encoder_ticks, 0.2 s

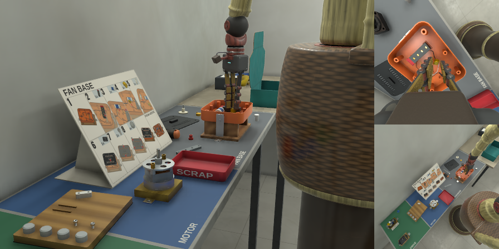R joints 32 29 42 92 1 17 86, 455 -266 114, 0 0 -100, -88 48 0, 21. Torso joints 413. Base. Camera -88 995 414, 49 -83 -27, -86 -51 0
2415,2373,2529,3091,2056,2244,3022,21,413,0,0,2048

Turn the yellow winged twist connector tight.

2415,2373,2529,3089,2055,2247,2710,21,413,0,0,2048
